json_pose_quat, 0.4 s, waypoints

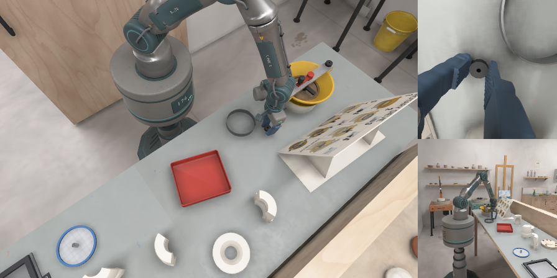R 535 84 13, 0 0 -100, -83 56 0, 26. Base. Camera 640 -478 928, -26 36 -90, 81 58 0
{"arm": {"position": [0.535, 0.084, 0.013], "rotation": [0.001, -0.467, 0.885, 0.002], "gripper": 0.026}, "base": [0.000, 0.000, 0.000]}

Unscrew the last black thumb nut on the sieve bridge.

{"arm": {"position": [0.534, 0.084, 0.020], "gripper": 0.038}, "base": [0.000, 0.001, 0.000]}
